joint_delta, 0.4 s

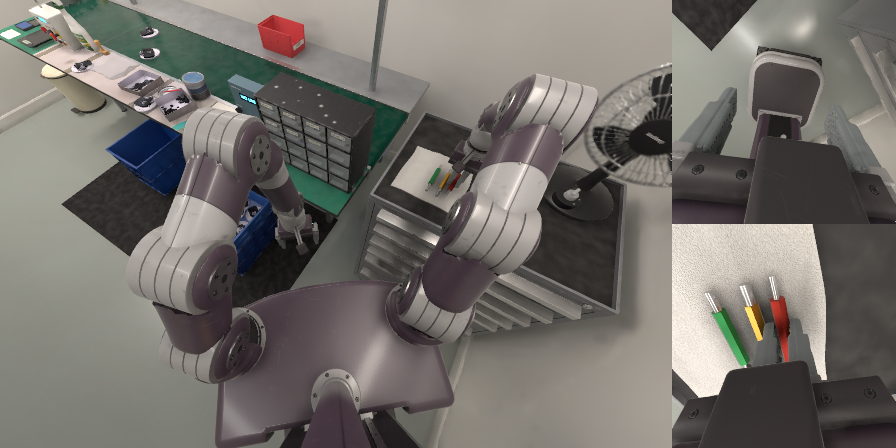R joints 36 28 22 83 1 46 8, 422 -447 327, 1 0 -100, -70 -72 -1, 13. L joints -25 28 30 111 0 11 25, 346 56 208, 0 0 -100, 0 -100 0, 94. Torso joints 737. Base. Camera 6 -11 930, 47 -7 -88, -15 -99 0

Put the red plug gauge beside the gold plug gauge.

R496507507503495488488515 L500500500500501499499500 B500500500
